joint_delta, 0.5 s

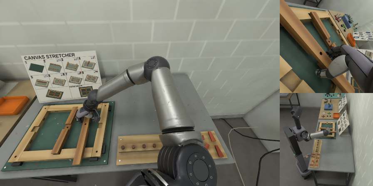R joints 112 37 46 100 -73 -21 -6, 519 -45 32, 1 -1 -100, 57 82 0, 45, tips 13 10 104, 18 68 105, 3 68 105, -11 68 102. Torso joints 774. Base. Head -43 48. Camera 108 -56 587, 49 -46 -74, -68 -73 0

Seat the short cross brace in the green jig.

R538505521508531457494499t500501500i500500500m500500500r500500500 B500500500
